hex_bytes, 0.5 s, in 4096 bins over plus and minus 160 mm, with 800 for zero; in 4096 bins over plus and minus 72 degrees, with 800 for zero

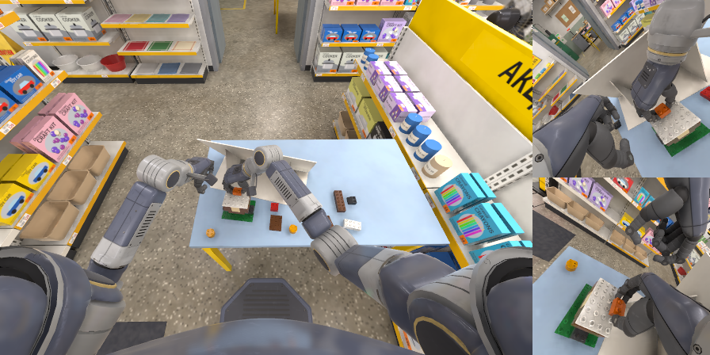R -109 638 369, 0 100 0, -98 0 19, 25, tips 13 28 124, 24 67 125, 6 69 125, -10 43 56, -22 42 51. L -199 559 359, 0 100 1, -19 1 -98, 24, tips 17 -20 107, 17 -74 108, 6 -44 74, -9 -41 66, -21 -39 60. Base. Head 0 56. Camera 1512, 0 83 56, 100 0 0

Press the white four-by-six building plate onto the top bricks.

7F67F98337FF7FA800E41800800800800800800800800800800800800800800800800800800800800800C0F800800800800800800800800800800800800800800800800800800800800
